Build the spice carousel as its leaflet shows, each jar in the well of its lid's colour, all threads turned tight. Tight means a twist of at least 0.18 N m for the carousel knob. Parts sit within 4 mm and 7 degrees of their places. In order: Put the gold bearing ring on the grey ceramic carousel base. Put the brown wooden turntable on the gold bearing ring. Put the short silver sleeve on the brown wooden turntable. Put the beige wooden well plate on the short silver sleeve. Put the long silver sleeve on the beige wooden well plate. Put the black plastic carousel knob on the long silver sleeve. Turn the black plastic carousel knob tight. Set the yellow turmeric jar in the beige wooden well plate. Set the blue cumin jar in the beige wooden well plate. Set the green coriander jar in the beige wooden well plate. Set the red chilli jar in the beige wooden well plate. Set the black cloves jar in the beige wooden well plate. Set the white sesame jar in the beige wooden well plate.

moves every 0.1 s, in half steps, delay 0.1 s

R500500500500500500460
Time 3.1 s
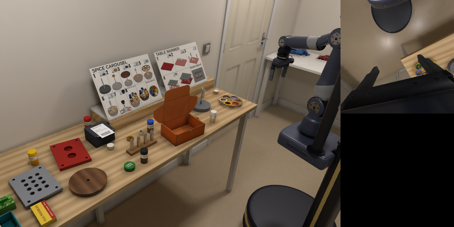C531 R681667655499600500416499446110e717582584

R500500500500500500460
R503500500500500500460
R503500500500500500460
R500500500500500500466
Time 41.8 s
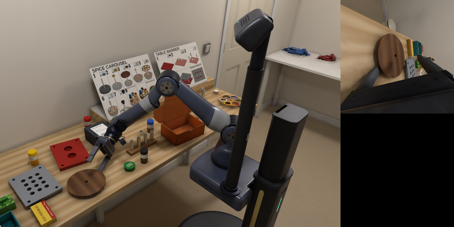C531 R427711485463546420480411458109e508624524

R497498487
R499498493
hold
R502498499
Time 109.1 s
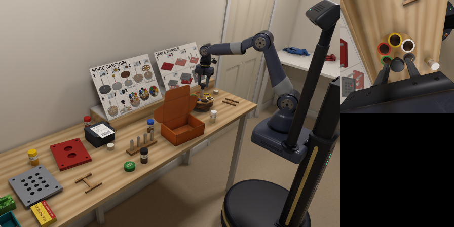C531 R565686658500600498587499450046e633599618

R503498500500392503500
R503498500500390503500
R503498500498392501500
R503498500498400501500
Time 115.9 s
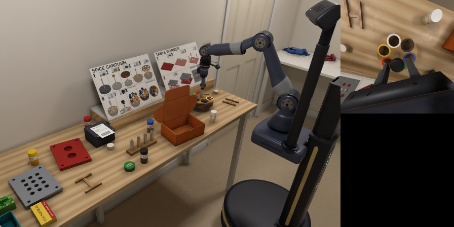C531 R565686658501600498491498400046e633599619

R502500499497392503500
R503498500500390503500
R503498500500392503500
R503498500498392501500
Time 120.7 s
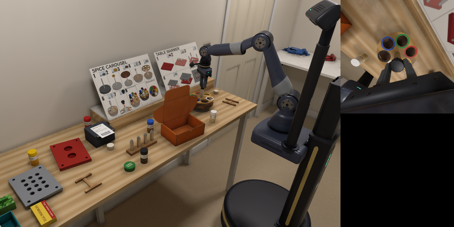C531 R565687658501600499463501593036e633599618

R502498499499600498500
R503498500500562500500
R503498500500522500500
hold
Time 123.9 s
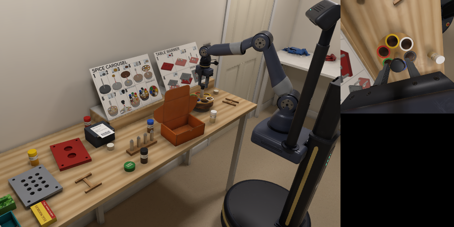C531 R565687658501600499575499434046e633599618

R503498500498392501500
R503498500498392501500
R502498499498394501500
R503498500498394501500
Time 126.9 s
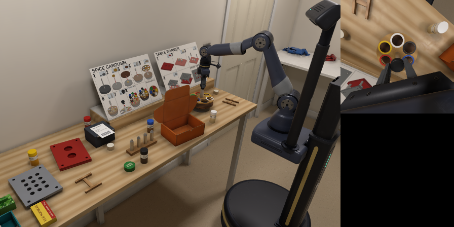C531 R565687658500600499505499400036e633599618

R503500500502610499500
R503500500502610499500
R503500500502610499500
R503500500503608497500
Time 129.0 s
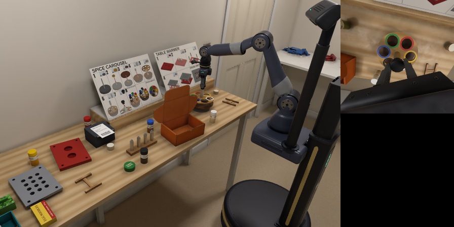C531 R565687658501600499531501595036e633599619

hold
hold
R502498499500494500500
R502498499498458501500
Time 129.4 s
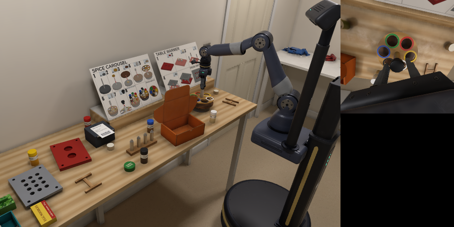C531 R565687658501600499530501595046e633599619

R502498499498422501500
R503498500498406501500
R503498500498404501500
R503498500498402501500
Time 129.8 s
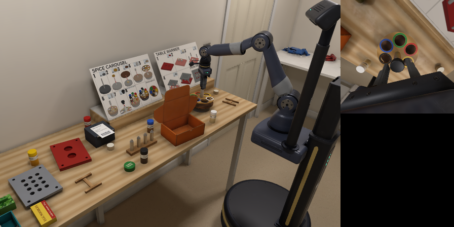C531 R565687658501600498473502596046e633599619

R503498500498402501500
R502498499498404501500
R503500500498404501500
R503500500498402501500
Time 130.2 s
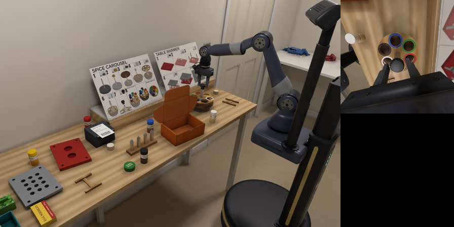C531 R565687658501600498420502560046e633599619

R503498500498402501500
R502498499498404501500
R502498499498404501500
R503498500498402501500
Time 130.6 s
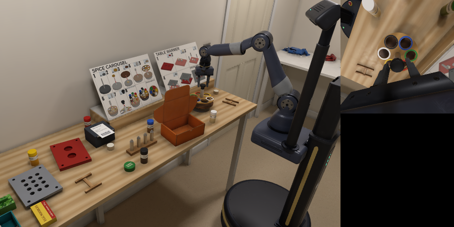C531 R565687658501600499402501481046e633599619

R503498500498404501500
R503498500498404501500
R503498500498402501500
R503500500498404501500
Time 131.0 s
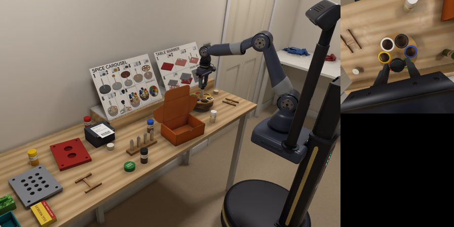C531 R565687658501600499441500419046e633599619

R502500499498412501500
R502498499498444501500
hold
R503498500500498500500
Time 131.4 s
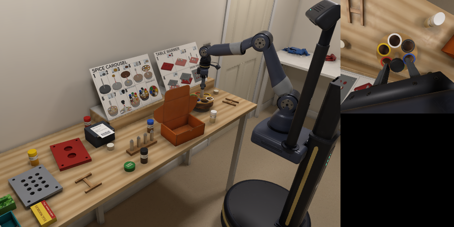C531 R565687658501600498489498401046e633599619

hold
R503500500500500500479
hold
R503498500
hold
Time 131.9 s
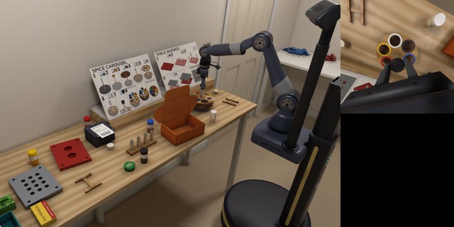C531 R565687658501600498489498401037e633599619

R503498500500508500500
R503498500502546499500
R503498500502586499500
R503500500502602499500
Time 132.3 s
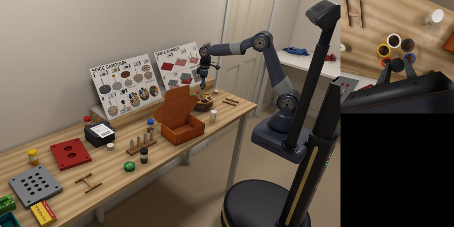C531 R565687658501600498475498403036e633599619

R503500500503606497500
R503500500503606497500
R503500500503608497500
R503500500503606495500
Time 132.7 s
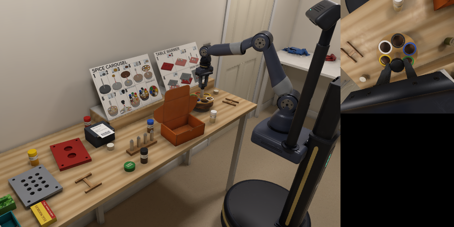C531 R565687658500600497413499450036e633599619

R503502500503606495500
R503502500502608496500
R503502500502604496500
R503502500502592496500
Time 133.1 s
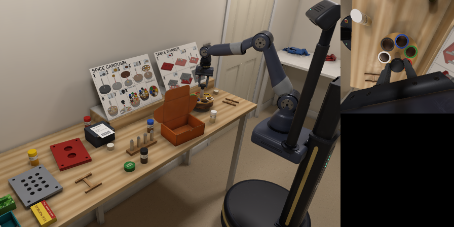C531 R565687658500600498404500529036e633599619

R502502499500574497500
R502502499500570497500
R502502499500564497500
R502502499499540498500
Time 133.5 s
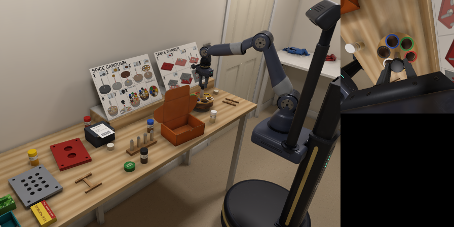C531 R565687658500600499439501579036e633599618

hold
hold
R502502499499504498518
hold
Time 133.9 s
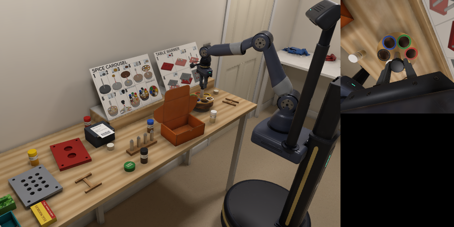C531 R565687658500600499453501588036e633599618

hold
hold
R503494500498500501500
R503476500
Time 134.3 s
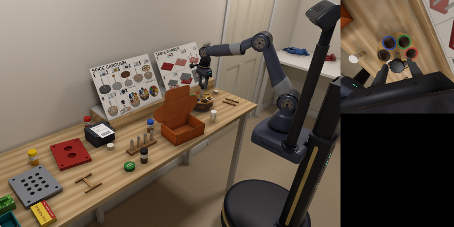C531 R565688658501600499454502589054e632599619

R502458499
R493456498500498500500
R480464496500494500500
R455484491500490500500
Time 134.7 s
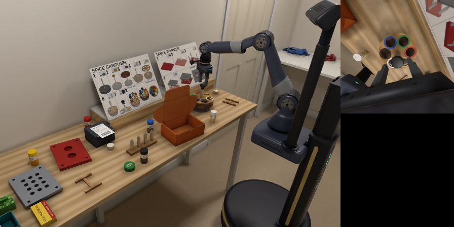C531 R564681658501600498454502589054e634598618

R433502487500486500500
R422524483500484500500
R422538483501482502500
R436554487501482502500
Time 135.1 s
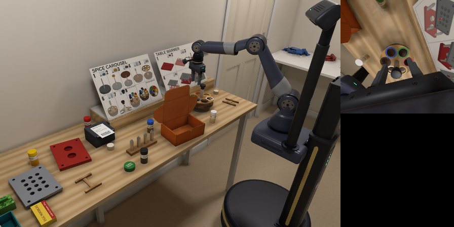C531 R553680655501600498446502584054e624605619

R448564489501484502500
R468560494501488502500
R487546498500490503500
R499524498
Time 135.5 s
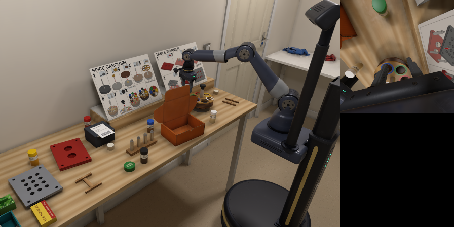C531 R539694652501600499436501576054e614616620

hold
R503500500500500500500
hold
hold
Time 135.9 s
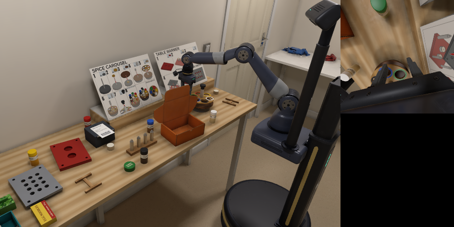C531 R538697652501600499434501575054e613617620

B500503500
B501507500
B501512500
B502517500
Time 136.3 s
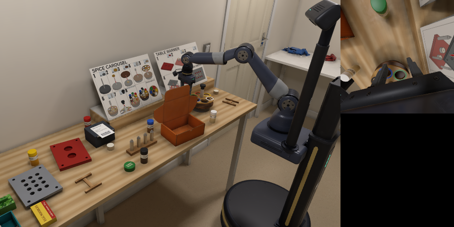C531 R537697652501600499434501575054e612617620

B502523500
R502498499 B502527501
B503532501
B503536501
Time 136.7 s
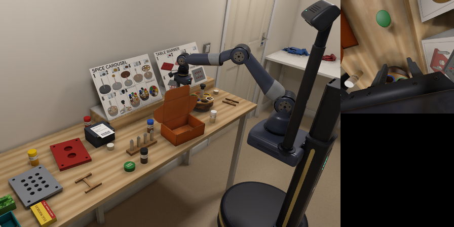C531 R530697645501600499434501575054e604617613

B504540500
B504545500
B504549501
B504552501
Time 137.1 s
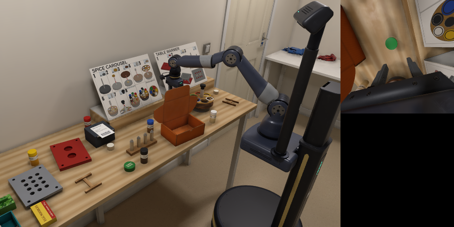C531 R516697634501600499434501575054e590617602

B505557501
B506559501
B506561501
B506564501
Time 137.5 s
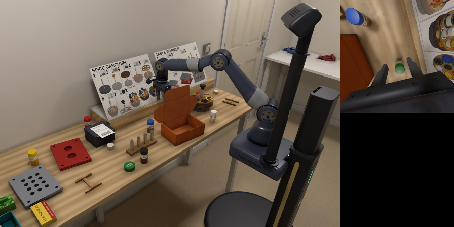C531 R496697617501600499433501574054e571617586

B506567501
B506568501
B506570501
B506573501
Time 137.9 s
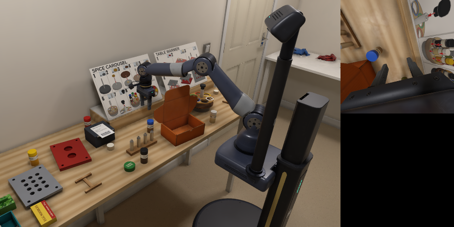C531 R477697600501600499433501574054e549617567

B506572501
B507573501
B507574502
B506574502
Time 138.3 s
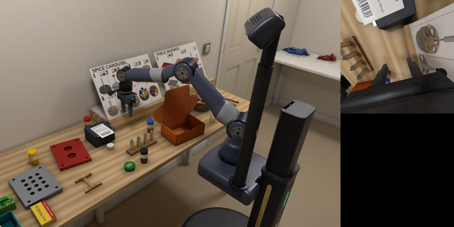C531 R449697576501600499433501574054e524617546

B506572501
B507572501
B507570501
B506568501
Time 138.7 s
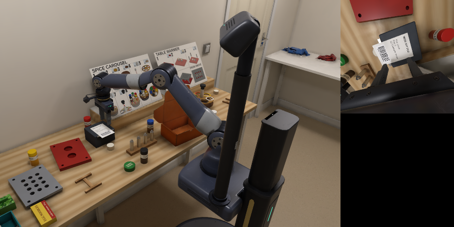C531 R424697555501600499432501574054e499617524

B506566501
B506564501
B505563501
B505560501
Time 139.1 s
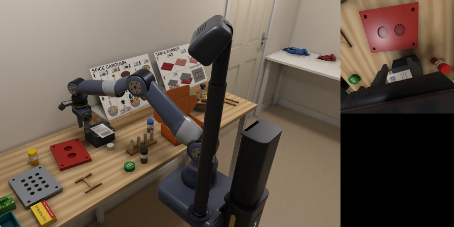C531 R402697535501600499432501574054e477617505

B505556501
B505553501
B504548501
B504544500
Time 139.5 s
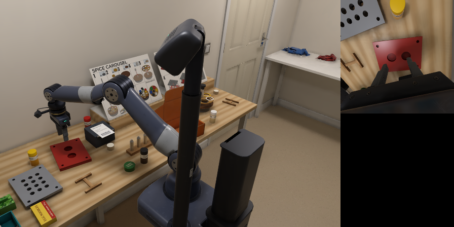C531 R382697518501600499432501573054e457617488

B504540500
B503536501
B503532501
B503527500
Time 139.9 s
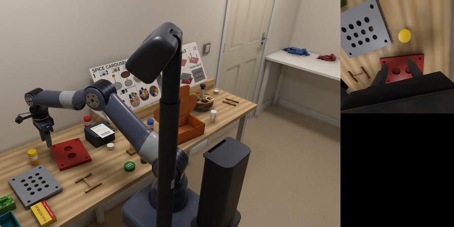C531 R368697506501600499432501573054e444617475

B502522500
B501517500
B501512500
B501507500
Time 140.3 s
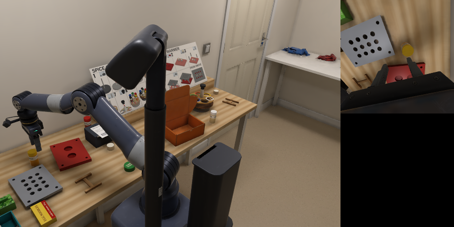C531 R360697499501600499432501573054e436617469

hold
hold
hold
hold
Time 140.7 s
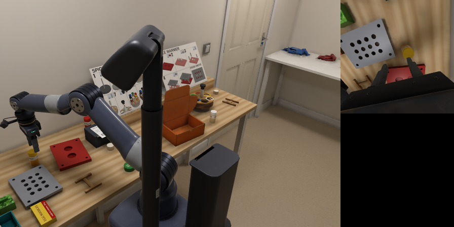C531 R359697498501600499432501573054e434617468

R489510515
R477522528501502502500
R472526532
R475520530
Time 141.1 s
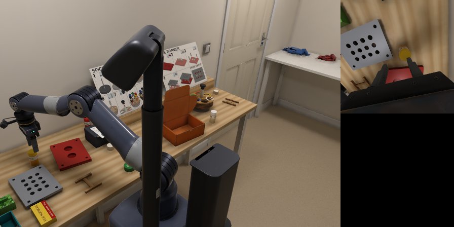C531 R356700501501600499432501574054e432621470

R487512519
hold
R502496499
hold
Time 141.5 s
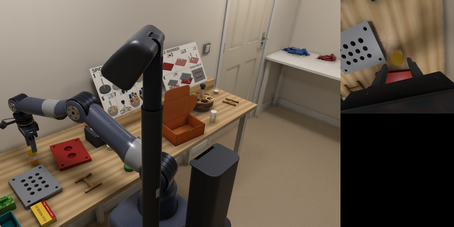C531 R353703505500600500433501574054e429627472

hold
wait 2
R500512500
R499528498501500502500
R500534500
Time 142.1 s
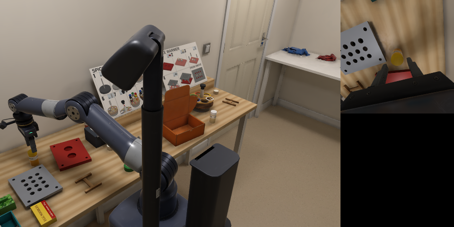C531 R352704505500600500433500574054e428628472

R504528499
R503516500
hold
R503498500
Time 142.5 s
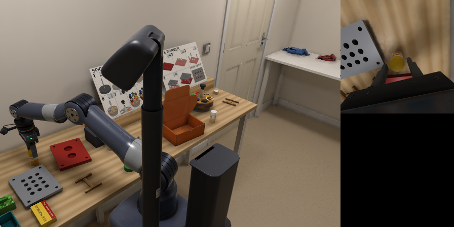C531 R352710504500600500433500574054e427630472

hold
hold
hold
R503498500500500500471
hold
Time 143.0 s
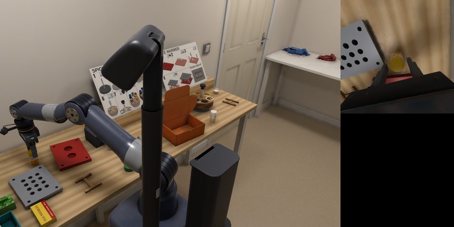C531 R352710504500600500433500574054e427630472

hold
hold
hold
hold
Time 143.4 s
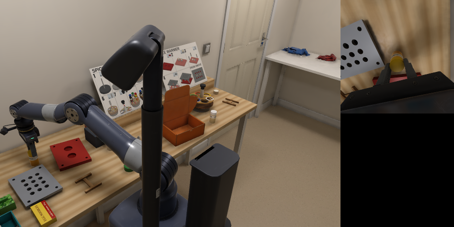C531 R352711504500600500433500574036e427630472

R504486502
R508466503
R526452512
R552450523
R576452535
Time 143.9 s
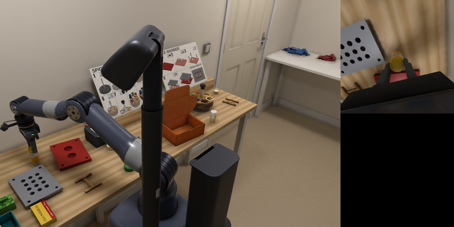C531 R354705506500600500433500574036e430626472

R587460541499502498500
R591466543
R593470543
R595472545
